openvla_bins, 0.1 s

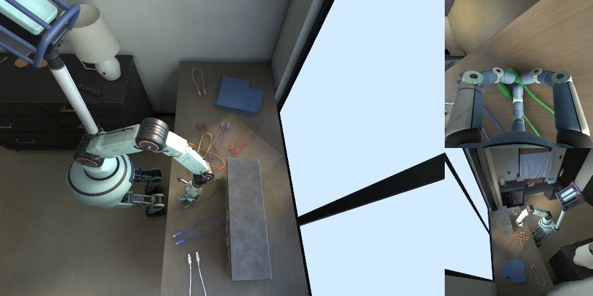R -206 283 1193, -50 66 56, 62 -18 76, 11, tips 0 -16 132, 11 5 132, -12 5 132. Base. Camera 1208, 5 -45 -89

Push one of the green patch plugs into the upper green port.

128 128 128 128 128 128 14 128 128 128 127 127 128 126 129 128 128 128 128
